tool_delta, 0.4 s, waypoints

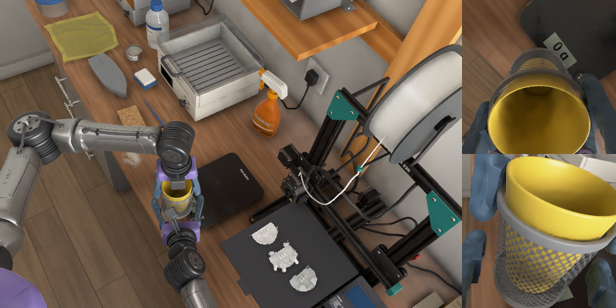R -40 1004 493, -14 35 93, 99 0 14, 100. L -42 957 505, 0 100 0, 99 0 14, 83. Camera 1090, 8 84 54, 100 -10 0

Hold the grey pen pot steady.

R500499500500500500468 L484500499500500500491
